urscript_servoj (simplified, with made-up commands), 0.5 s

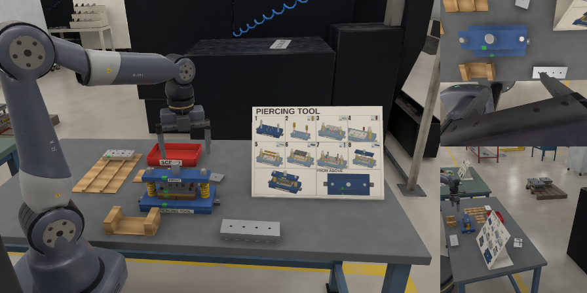R joints 43 10 91 0 79 -60, 322 -247 238, 0 0 -100, 29 -96 0, 110. Torso joints 487. Base. Camera -494 -471 650, 89 14 -43, 13 -99 -4
servoj([0.7552, 0.1818, 1.5805, -0.0025, 1.3789, -1.0483])
rq_move(0)
set_torso([0.487])
set_base([0.000, 0.000, 0.0000])

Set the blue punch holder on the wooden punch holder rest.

servoj([0.6271, 0.2541, 1.5935, 0.0029, 1.2986, -1.4800])
